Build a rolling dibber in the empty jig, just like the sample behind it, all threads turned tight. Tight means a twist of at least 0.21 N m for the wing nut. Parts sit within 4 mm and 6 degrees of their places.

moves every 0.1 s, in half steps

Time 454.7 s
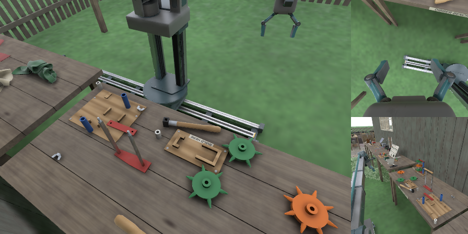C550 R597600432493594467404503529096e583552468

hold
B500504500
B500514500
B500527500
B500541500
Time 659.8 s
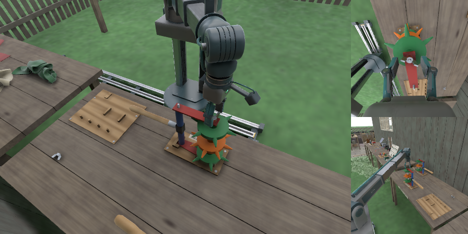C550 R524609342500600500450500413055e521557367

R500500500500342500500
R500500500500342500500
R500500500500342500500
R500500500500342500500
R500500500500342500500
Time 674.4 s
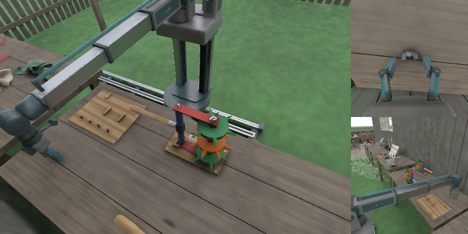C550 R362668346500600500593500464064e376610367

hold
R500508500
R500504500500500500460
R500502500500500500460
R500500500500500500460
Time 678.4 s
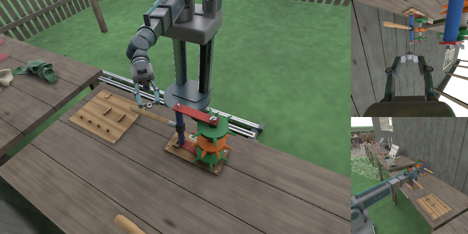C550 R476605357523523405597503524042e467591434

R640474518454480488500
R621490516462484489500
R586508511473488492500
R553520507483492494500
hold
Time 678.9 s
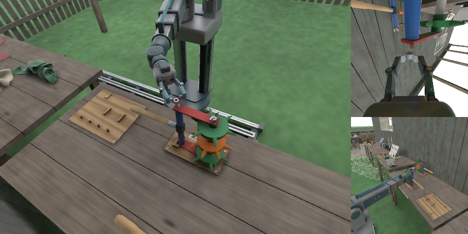C550 R495604359532501405595503532042e481601438

R512512502
hold
hold
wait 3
R498502500498500500500
R498506500
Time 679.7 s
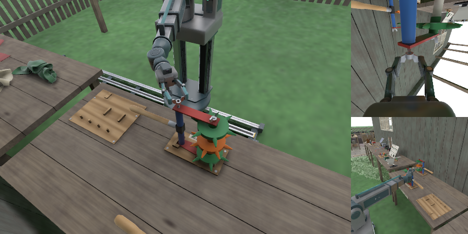C550 R496605360533500406594503533042e481604438

R498510500
R500514500
R500518500
R500518500
R500514500
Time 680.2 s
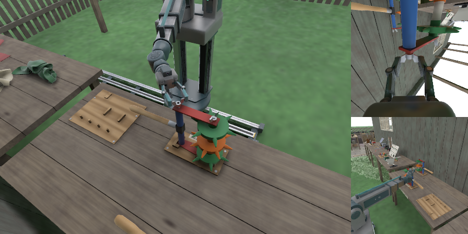C550 R496607360533499406594503533042e481606438

hold
hold
hold
R500502500500500500513
hold
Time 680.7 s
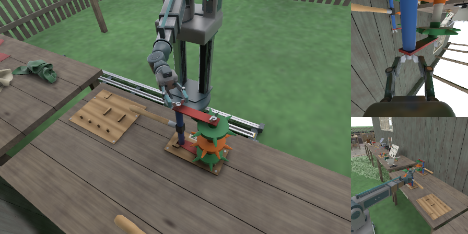C550 R496609360533499406594503533045e481607438

hold
hold
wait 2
R502498498515498504500
R502496498530496510500
R502494498545494516500
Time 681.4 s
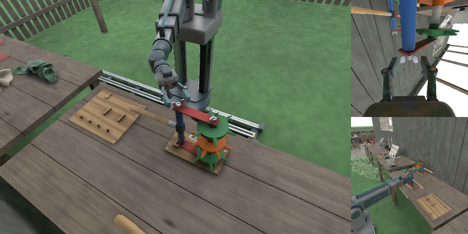C550 R497609359534505406594503534055e481604437

R500494498553494519500
R498494498558494523500
R497496496566494527500
R497496496577494532500
R495498495586494537500
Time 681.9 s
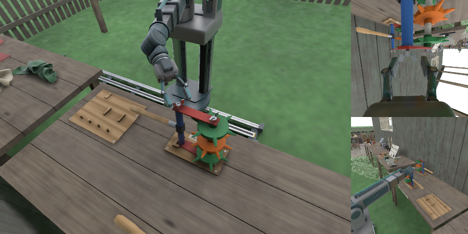C550 R497607359536539415592503540055e481584430

R494498497590494540500
R492500497590492542500
R496502499591492544500
R496504499589490545500
R498504498589490547500
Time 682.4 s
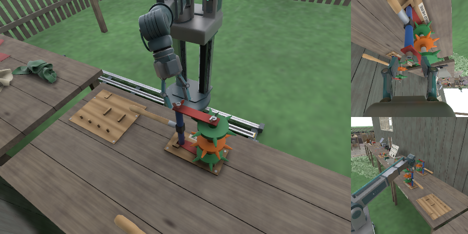C550 R497608358520589460588501547055e488562405

R500504498578492540500
R502504498563494534500
R502504500543496522500
hold
hold
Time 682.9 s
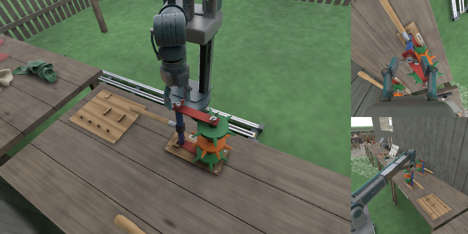C550 R497608358501600498586500550055e497557383

hold
hold
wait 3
R500500500500500500481
hold
hold
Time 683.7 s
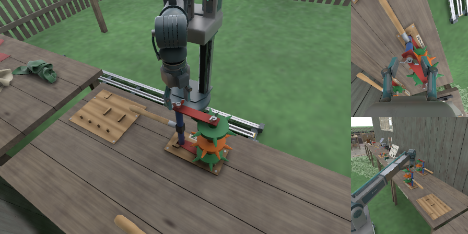C550 R497608358500600500586500551054e497557382

hold
hold
hold
R500500500500506500500
R500500500500548500500
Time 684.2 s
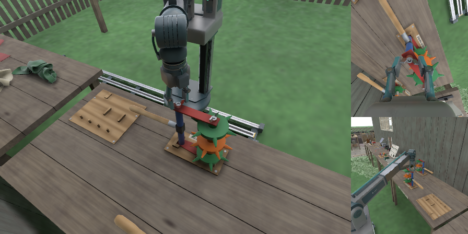C550 R497608358500600500587500549042e497557382

R500500500500596500490
R500500500500636500500
R500500500500654500500
R500500500500662500500
R500500500500664500500
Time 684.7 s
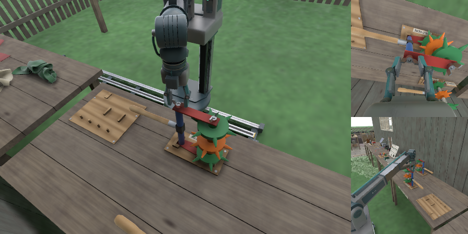C550 R497608358500600500593500464042e497557383

R500500500500666500500
R500502500500666500500
R500502500500668500500
R500502500500668500500
R500502500500668500500
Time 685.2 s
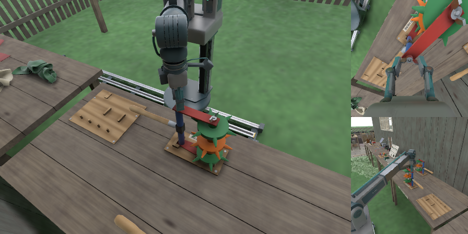C550 R497608358500600500511500401042e497557383

R500502500500666500500
R500502500500666500500
R500502500500666500500
R500502500500666500500
R500502500500658500500
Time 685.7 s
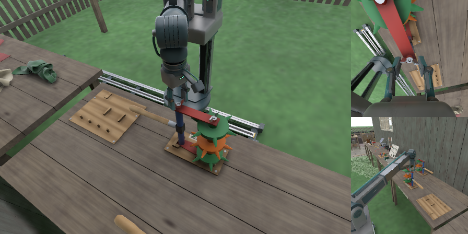C550 R497609358500600500417500445042e498557382

R500500500500618500500
R500500500500572500500
hold
hold
hold
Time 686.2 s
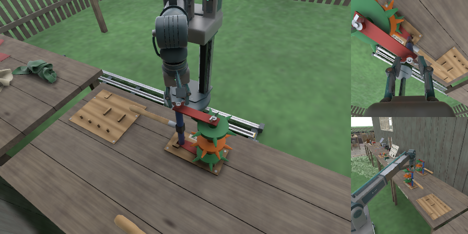C550 R497609358500600500401500483042e498557382

hold
R500500500500500500513
hold
hold
hold
hold
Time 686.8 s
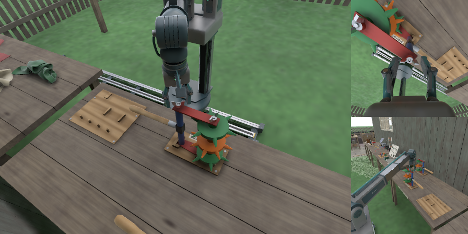C550 R497609358500600500401500483055e498557382

hold
R500500500500492500500
R500500500500452500500
R500500500500408500500
R500500500500370500500
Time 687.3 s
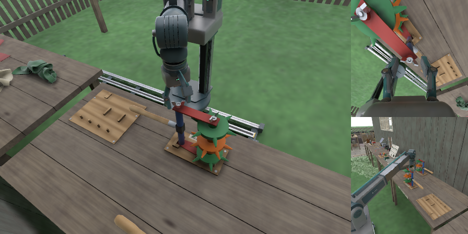C550 R497609358500600500409500458055e498557382

R500500500500352500500
R500500500500344500500
R500500500500342500500
R500500500500340500500
R500500500500340500500
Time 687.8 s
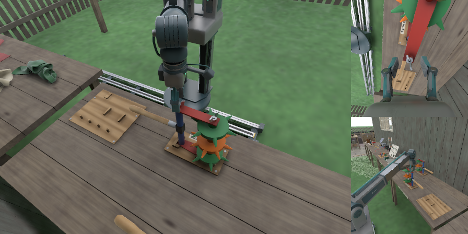C550 R497609358500600500489500401055e498557383

R500500500500340500500
R500500500500340500500
R500500500500340500500
R500500500500340500500
R500500500500340500500
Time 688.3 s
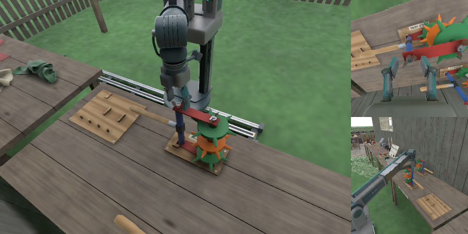C550 R497609358500600500581500441055e497557383

R500500500500340500500
R500500500500340500500
R500502500500340502500
R500502500500340502500
R500500500500340500500
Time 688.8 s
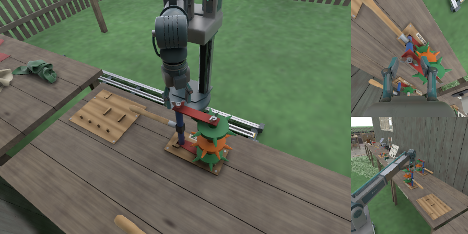C550 R497609358500600500591500541055e497557383

R500500500500340500500
R500500500500340500500
R500500500500340500500
R500500500500340500500
R500500500500340500500
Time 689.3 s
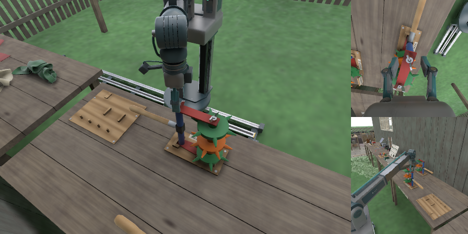C550 R497609358500600500510500600055e497557382

R500500500500340500500
R500500500500340500500
R500500500500340500500
R500500500500340500500
R500500500500346500500
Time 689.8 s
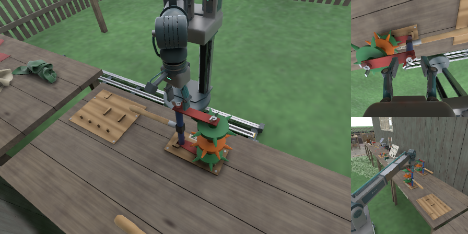C550 R497609358500600500418500558055e497557382

R500500500500386500500
R500500500500432500481
hold
hold
hold
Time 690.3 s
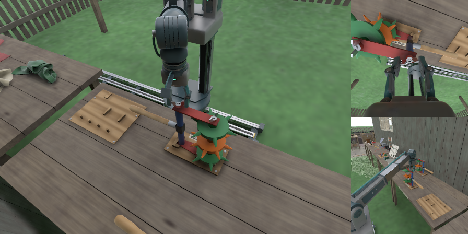C550 R497609358500600500402500521042e497557382

hold
hold
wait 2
R500500500500546500490
R500500500500594500500
R500500500500634500500
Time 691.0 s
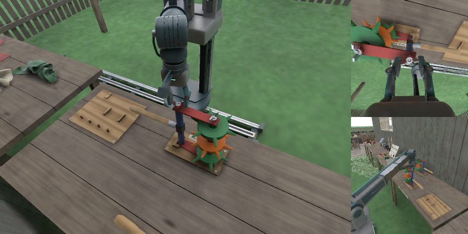C550 R497609358500600500407500538042e497557382

R500500500500650500500
R500500500500656500500
R500500500500658500500
R500500500500660500500
R500500500500660500500
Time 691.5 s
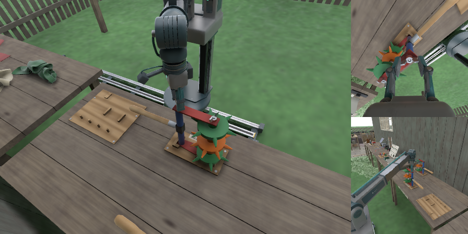C550 R497609358500600500482500598042e497557382

R500500500500660500500
R500500500500660500500
R500500500500660500500
R500500500500660500500
R500500500500660500500
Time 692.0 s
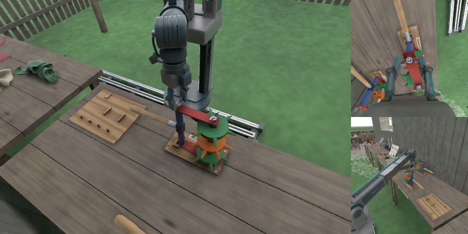C550 R497609358500600500577500564042e497557383

R500500500500660500500
R500500500500660500500
R500500500500660500500
R500500500500660500500
R500500500500660500500
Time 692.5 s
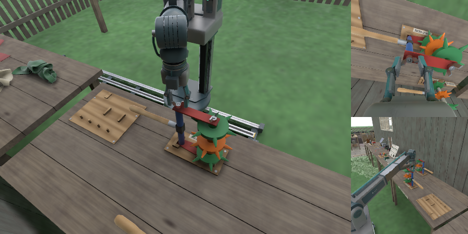C550 R497609358500600500594500465042e497557383

R500500500500662500500
R500500500500662500500
R500500500500660500500
R500500500500660500500
R500500500500660500500
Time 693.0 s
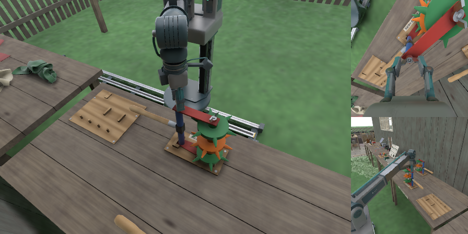C550 R497609358500600500516500401042e498557383

R500500500500660500500
R500500500500660500500
R500500500500660500500
R500500500500660500500
R500500500500652500500
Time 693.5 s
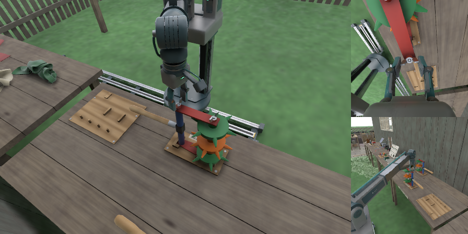C550 R497609358500600500422500437042e498557382

R500500500500614500500
R500500500500568500500
hold
hold
hold
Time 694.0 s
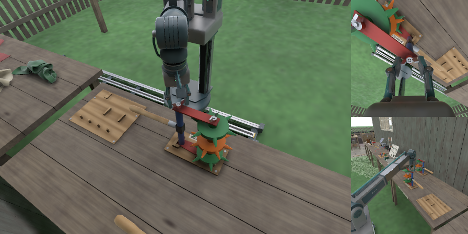C550 R497609358500600500402500482042e498557382

hold
R500500500500500500513
hold
hold
hold
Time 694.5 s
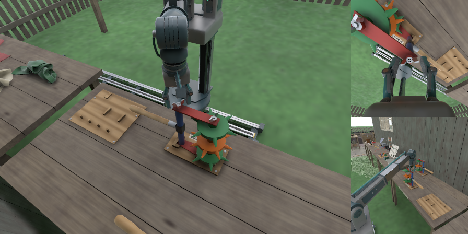C550 R497609358500600500402500483055e498557382

hold
hold
R500500500500494500500
R500500500500454500500
R500500500500410500500
R500500500500372500500
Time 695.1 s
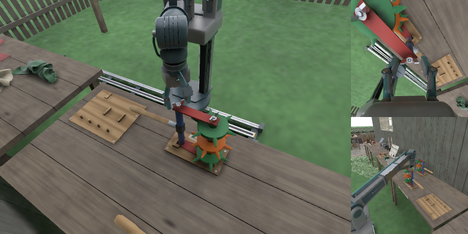C550 R497609358500600500409500458055e498557382

R500500500500352500500
R500500500500346500500
R500500500500342500500
R500500500500342500500
R500500500500342500500
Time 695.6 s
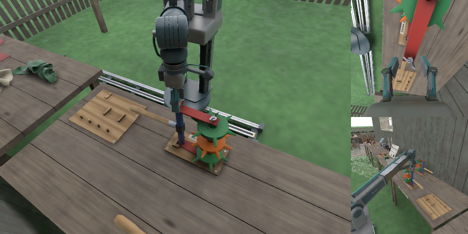C550 R497609358500600500488500401055e498557383

R500500500500342500500
R500500500500342500500
R500500500500342500500
R500500500500342500500
R500500500500342500500
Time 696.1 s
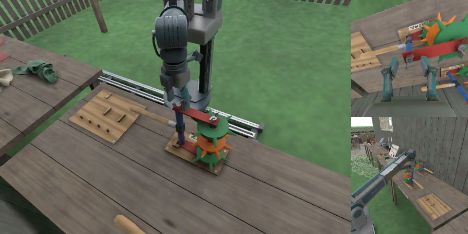C550 R497609358500600500579500439055e497557383

R500500500500342500500
R500500500500342500500
R500500500500348500500
R500500500500388502500
R500500500500432502481
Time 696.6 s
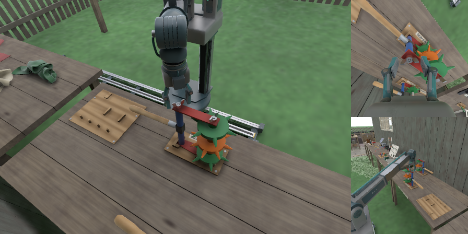C550 R497609358500600500596500528055e497557383

hold
hold
hold
hold
hold
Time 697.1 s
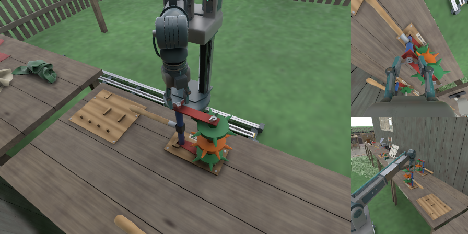C550 R497609358500600500593500536042e498557383

R500502500500508500500
R500502500500546500500
R500502500500592500490
R500502500500630498500
R500502500500648498500
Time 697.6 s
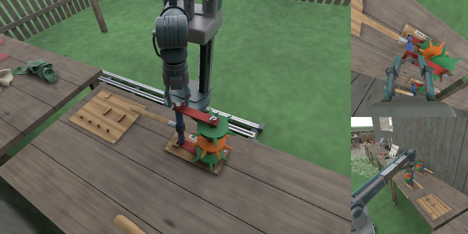C550 R497609358500600500600500491042e498557383

R500502500500654498500
R500502500500656500500
R500502500500658500500
R500502500500658500500
R500502500500658500500
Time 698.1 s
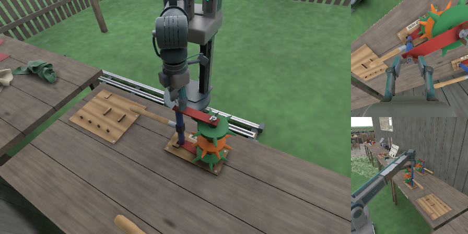C550 R497609358500600500544500410042e498557382

R500502500500658500500
R500502500500658500500
R500502500500658500500
R500502500498660500500
R500502500498660500500
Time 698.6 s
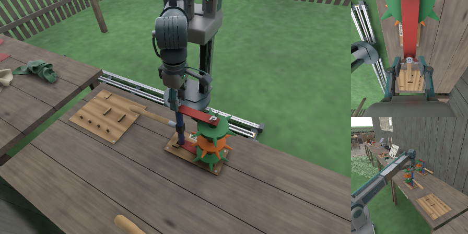C550 R497609358500600500444500417042e497557382

R500502500500658500500
R500502498500650500500
R500502498500612500500
R500502500500568500500
hold
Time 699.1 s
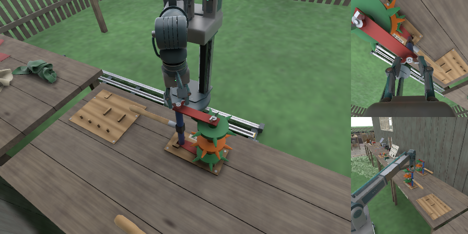C550 R497609358500600500402500480042e497557382

hold
hold
hold
R500502498500500500513
hold
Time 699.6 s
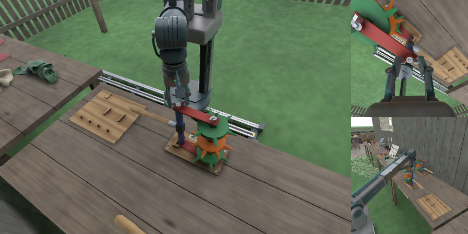C550 R497609358500600500401500484043e497557382

hold
R500500500
R500498500500490500500
R500498500500448500500
R500500500500400500500
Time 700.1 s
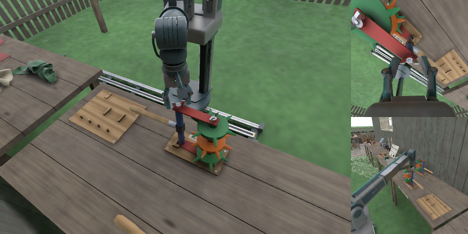C550 R497609358500600500404500472055e497557382

R500500500500362500500
R500500500500342500500
R500500500500334500500
R500500500500330500500
R500500500500330500500
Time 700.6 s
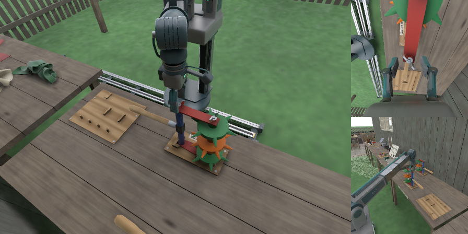C550 R497609358500600500475500403055e497557382

R500500500500330500500
R500500500500330500500
R500500500500330500500
R500500500500330500500
R500500500500330500500
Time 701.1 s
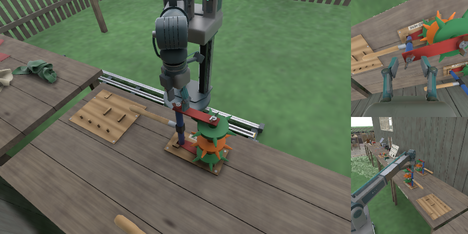C550 R497609358500600500576500435055e497557382

R500500500500328500500
R500500500500336500500
R500500500500378500500
R500500500500428500481
hold
